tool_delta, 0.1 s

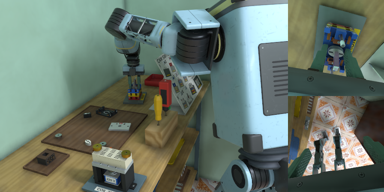R 496 271 1164, 0 100 0, 98 0 18, 110. L -73 497 1293, 0 100 0, 99 0 -14, 35. Base. Camera 572, -2 39 92, 100 4 0

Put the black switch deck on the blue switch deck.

L500500489500500500510 B500500500
